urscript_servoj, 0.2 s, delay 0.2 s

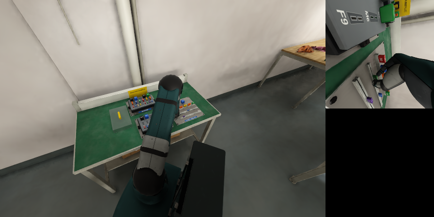R joints 84 53 108 -33 -54, 109 -605 831, -44 -47 -77, 73 -68 0, 5, tips 15 32 124, 16 61 125, 6 44 74. Torso joints 666. Base. Head -68 46. Camera -30 98 1618, 26 -64 -72, -93 -38 0
servoj([1.4587, 0.9202, 1.8922, -0.5786, -0.9478])
rq_move(241)
set_thumb([0.015, 0.032, 0.124])
set_index([0.016, 0.061, 0.125])
set_middle([0.006, 0.044, 0.074])
set_torso([0.666])
set_base([0.000, 0.000, 0.0000])
set_head([-1.1845, 0.8038])

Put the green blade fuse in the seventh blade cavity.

servoj([1.4590, 0.9198, 1.8930, -0.5787, -0.9477])
rq_move(255)
set_thumb([0.015, 0.041, 0.125])
set_index([0.017, 0.054, 0.125])
set_base([0.000, 0.000, 0.0001])
set_head([-1.1824, 0.8036])
